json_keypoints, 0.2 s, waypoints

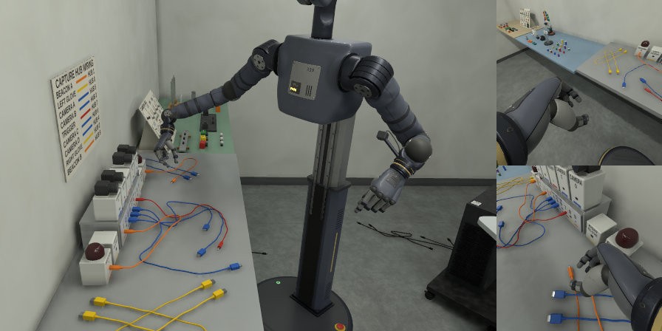R 337 -519 79, -17 57 -81, 98 1 -19, 16, tips 15 25 124, 15 68 125, 7 44 74, -10 40 66, -22 39 60. L 264 372 240, 19 -49 -85, -93 -37 0, 17, tips 15 -24 124, 15 -69 125, 6 -43 74, -10 -40 66, -22 -39 59. Base. Camera 1181 874 776, -63 -67 -40, -74 67 5
{"right": {"points": [356.6, -586.9, 176.0, 318.8, -519.2, 82.7, 354.3, -518.7, 75.7], "thumb": [14.7, 24.7, 124.3], "index": [14.8, 68.1, 124.9], "middle": [6.6, 43.6, 73.9], "ring": [-9.7, 40.0, 65.8], "little": [-21.5, 39.2, 59.6]}, "left": {"points": [241.4, 430.1, 342.2, 247.3, 364.9, 239.9, 281.7, 378.5, 239.9], "thumb": [15.2, -24.4, 124.4], "index": [14.8, -69.2, 125.4], "middle": [6.2, -43.5, 73.9], "ring": [-9.6, -40.4, 65.6], "little": [-21.6, -38.7, 59.3]}, "base": [0.0, 0.0, 0.000]}

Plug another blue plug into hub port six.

{"right": {"points": [338.8, -595.9, 167.0, 300.7, -530.0, 72.6, 335.9, -523.4, 69.8], "thumb": [14.8, 24.4, 123.9], "index": [14.5, 68.4, 125.0], "middle": [6.5, 43.5, 73.9], "ring": [-9.7, 40.0, 65.9], "little": [-21.4, 39.3, 59.7]}, "left": {"points": [241.4, 430.2, 342.1, 247.5, 365.1, 239.8, 281.4, 378.6, 239.8], "thumb": [15.1, -24.5, 124.4], "index": [14.6, -68.7, 125.3], "middle": [5.8, -43.3, 73.7], "ring": [-9.7, -39.7, 65.1], "little": [-21.4, -38.7, 59.4]}, "base": [0.2, 0.0, 0.000]}
